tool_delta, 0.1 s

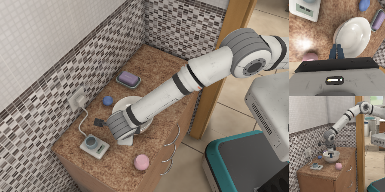R -57 819 452, 4 90 42, 9 -43 90, 4. Camera 902, 0 80 60, 100 0 0

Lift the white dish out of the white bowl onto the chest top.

R500501497500500500497
